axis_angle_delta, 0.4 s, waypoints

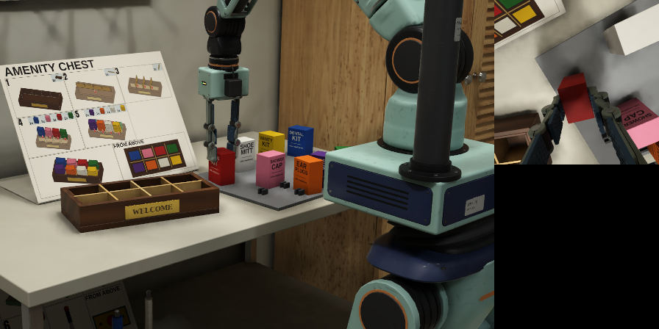R 573 -32 941, 1 0 -100, -17 -99 0, 37. Base. Camera -745 1118 1389, 71 -66 -26, -68 -74 2

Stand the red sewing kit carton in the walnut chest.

position: -0.1 0.9 6.2; rotation: -0.06 -0.02 1.00 3.8; gripper: 3.2
